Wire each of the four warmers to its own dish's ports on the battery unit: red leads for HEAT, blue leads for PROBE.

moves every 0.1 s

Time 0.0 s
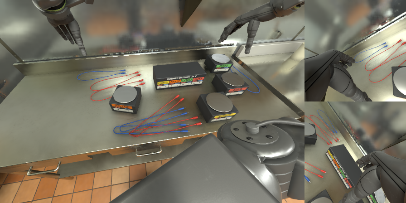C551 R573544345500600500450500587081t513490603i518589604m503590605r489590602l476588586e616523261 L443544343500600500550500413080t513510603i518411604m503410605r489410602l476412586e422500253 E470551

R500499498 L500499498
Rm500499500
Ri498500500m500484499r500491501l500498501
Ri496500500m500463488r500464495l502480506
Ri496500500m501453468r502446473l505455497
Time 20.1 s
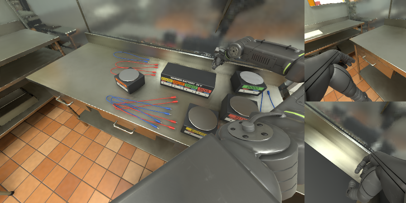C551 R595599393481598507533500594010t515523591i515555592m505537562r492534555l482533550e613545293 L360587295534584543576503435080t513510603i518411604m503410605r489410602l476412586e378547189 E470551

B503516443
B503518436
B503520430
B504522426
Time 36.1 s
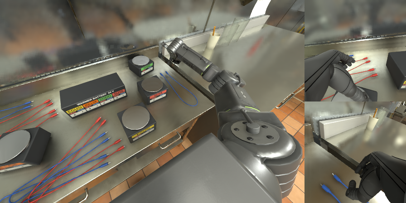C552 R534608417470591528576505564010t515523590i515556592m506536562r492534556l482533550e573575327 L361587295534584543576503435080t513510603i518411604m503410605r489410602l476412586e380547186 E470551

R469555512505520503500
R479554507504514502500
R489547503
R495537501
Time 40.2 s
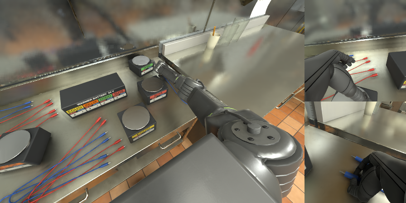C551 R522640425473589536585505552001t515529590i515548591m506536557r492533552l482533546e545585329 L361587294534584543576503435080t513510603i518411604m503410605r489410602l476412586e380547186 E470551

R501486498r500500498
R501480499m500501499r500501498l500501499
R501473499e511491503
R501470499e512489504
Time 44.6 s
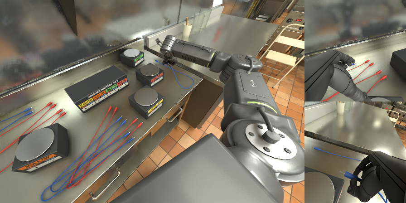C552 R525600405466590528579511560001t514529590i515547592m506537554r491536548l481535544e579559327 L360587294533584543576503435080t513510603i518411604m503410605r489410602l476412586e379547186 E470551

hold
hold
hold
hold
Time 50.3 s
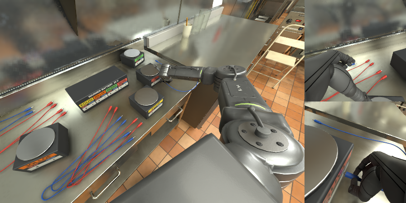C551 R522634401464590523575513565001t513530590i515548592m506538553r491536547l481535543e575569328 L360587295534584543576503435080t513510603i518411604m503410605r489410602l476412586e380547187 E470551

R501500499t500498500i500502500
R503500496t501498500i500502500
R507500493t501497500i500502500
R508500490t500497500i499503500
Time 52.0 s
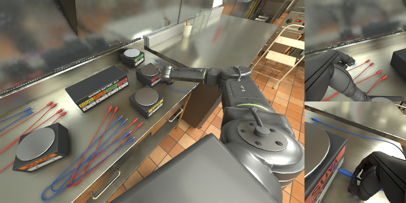C551 R524635398464590523575513565000t515531591i516546592m506536562r492534555l482532550e579569326 L361587294534584543576503435080t513510603i518411604m503410605r489410602l476412586e380547186 E470551

Rt500503498i500496498r500500499
Rt501507496i501492495m500500498r500500498l501501498
Rt501510495i502489494m500500497
R498499501r500500497
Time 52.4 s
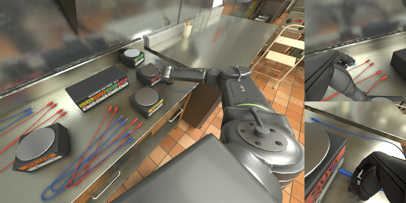C551 R524635398464590523575513565000t515532590i516545591m506536560r492534554l482533548e579569326 L361587294534584543576503435080t513510603i518411604m503410605r489410602l476412586e380547186 E470551

R496498503m500500497l500500498
R493498506r500500498
R492499507i501490494m500500497r500500498l500500498
R491499507r500500498l500500498
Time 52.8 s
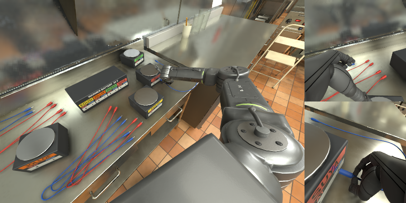C551 R523635399464591523575513565000t513532590i516546591m506536557r492534551l482533546e577569327 L360586295533584543576503435080t513510603i518411604m503410605r489410602l476412586e379547187 E470551

R492499505
R496498501m500500497r500500498l500501498
R501498496
R502498496
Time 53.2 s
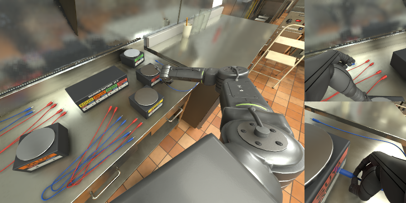C551 R523634399464590523575513565000t513532590i516546591m506536554r492534549l482534544e577569327 L360587295534584543576503435080t513510603i518411604m503410605r489410602l476412586e380547187 E470551

Rm500501499r500501499l500501499
hold
hold
Rt502509495m500501500r500501499
Rt501505496i501494496m500500502r500500501l500499501
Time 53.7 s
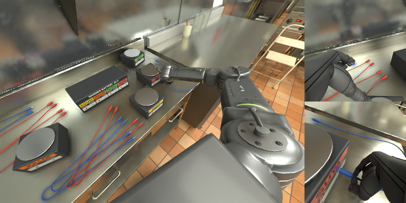C552 R524634398464590523575514565000t514532590i516546592m506537553r492535548l482535543e578569326 L361587294534584543576503435080t513510603i518411604m503410605r489410602l476412586e380547186 E470551

Rt501498499i500502499m500499506l501498504
Rt500493501i499508500r500499505l501498506
Rt500492501i499509500
Ri499508501m499500505
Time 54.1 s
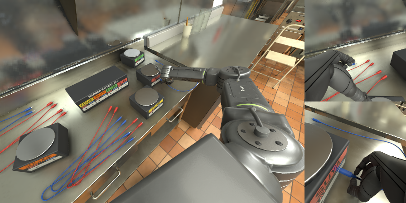C551 R524634398464590523575514565002t515528590i515550591m506536558r492534551l482533548e578569326 L361587294534584543576503435080t513510603i518411604m503410605r489410602l476412586e380547186 E470551

Rt500497500i499503500r500500502
Rr500500502l500500501
Ri500499500
Rt500501500r500500502
R501498499
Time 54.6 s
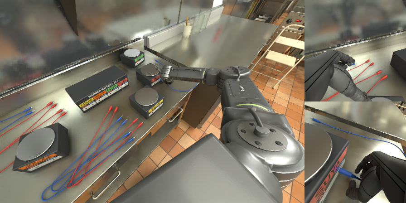C551 R524634398464590523575513565009t515524591i514555592m505536562r492534554l482533550e578569326 L361587294534584543576503435080t513510603i518411604m503410605r489410602l476412586e380547186 E470551

R502495499
R504490498
R507485495
R509481492
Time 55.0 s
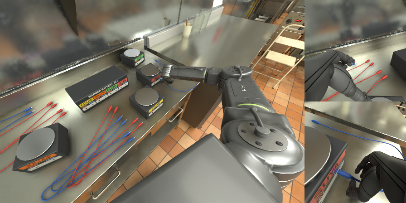C551 R525632398464590523575513565008t515525591i515555592m505536562r492534556l482533550e580568326 L361587294534584543576503435080t513510603i518411604m503410605r489410602l476412586e380547186 E470551

R510478489e515486495
R510477489
R508482492
hold
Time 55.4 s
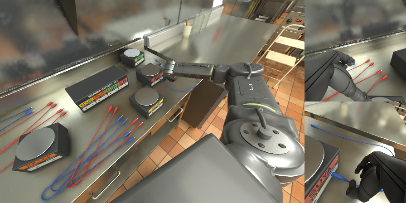C551 R527625395464590523575513565008t515525591i515555592m505536562r492534556l482533550e584564324 L361587294534584543576503435080t513510603i518411604m503410605r489410602l476412586e380547186 E470551

hold
hold
hold
R500485499t500499500i500501500
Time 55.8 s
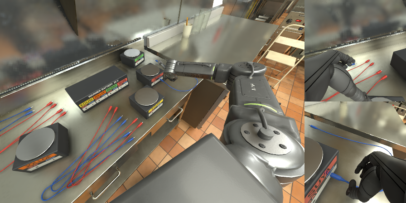C551 R528624395464590523575513565008t515525591i515555592m505536562r492534556l482533550e585563324 L361587294534584543576503435080t513510603i518411604m503410605r489410602l476412586e380547186 E470551

R499469500
R493451503501502500500
R486441507501505500500e487478510
R472443513502509499500e468468520
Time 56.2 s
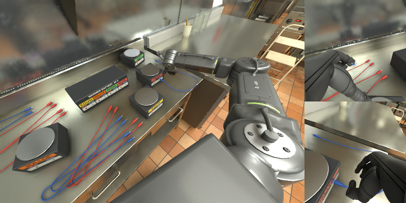C551 R525610396464590525577513563010t515524591i515556592m505536563r492534556l482533550e584560325 L361587294534584543576503435080t513510603i518411604m503410605r489410602l476412586e380547186 E470551

R462452520503513498500e450457525 Le500500501
R459469522504514497500e442463524
R464484521505513497500e444474519
R477495513504509498500e460487512
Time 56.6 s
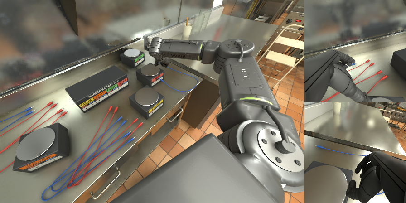C551 R514601403471590532585509552010t515524591i515556592m505536563r492534556l482533550e570549332 L361587294534584543576503435080t513510603i518411604m503410605r489410602l476412586e380547186 E470551

Re477493506
R497499502
hold
hold
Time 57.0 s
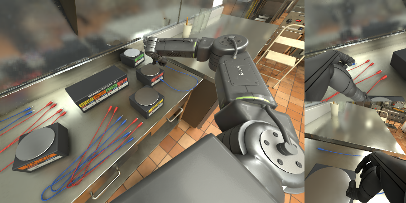C551 R511600405472590535586508550010t515524591i515556592m505536563r492534556l482533550e564547333 L361586294534584543576503435080t513510603i518411604m503410605r489410602l476412586e380547186 E470551

hold
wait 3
R502500499
hold
hold
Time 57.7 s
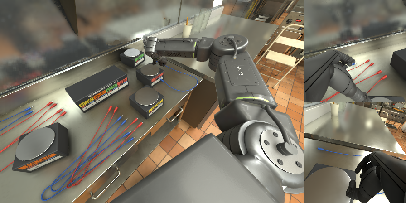C551 R511600405472590534586508550010t515524591i515556592m505536563r492534556l482533550e564547333 L361586294534584543576503435080t513510603i518411604m503410605r489410602l476412586e380547186 E470551

hold
B500498501
B502491504
B504481508
B506471511
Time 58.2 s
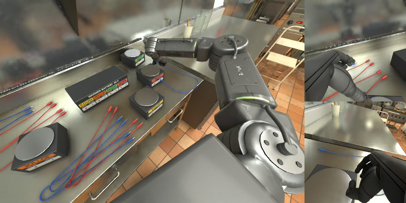C551 R512600405473590535586507550010t515524591i515556592m505536563r492534556l482533550e565547335 L361587295534584543576503435080t513510603i518411604m503410605r489410602l476412586e382547188 E470551

R505502502 B507462515
B509453519
B511446522
B512441524
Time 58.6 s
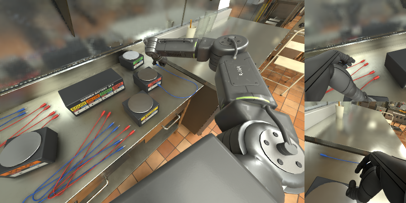C551 R512600405472590535586508550010t515524591i515556592m505536563r492534556l482533550e565547334 L361586295534584543576503435080t513510603i518411604m503410605r489410602l476412586e380547187 E470551

B513437525
B514434527
B514433527
B514433527
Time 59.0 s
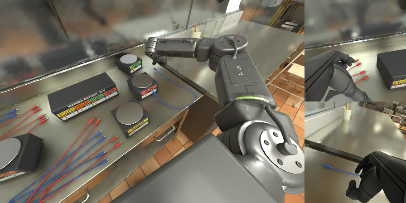C551 R512600405472590534586508550010t515524591i515556592m505536563r492534556l482533550e564547333 L361586295534584543576503435080t513510603i518411604m503410605r489410602l476412586e380547186 E470551

B514435526
B513438525
B512443523
B510450521
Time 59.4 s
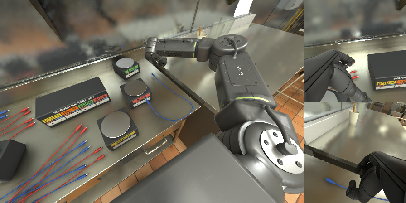C552 R511601404472590534586508550010t515524591i515556592m505536563r492534556l482533550e563547333 L360586294533584543576503435080t513510603i518411604m503410605r489410602l476412586e379547186 E470551

R499498498500501500500 B509458518
B507466514
R498498497 B505475510
B502485506
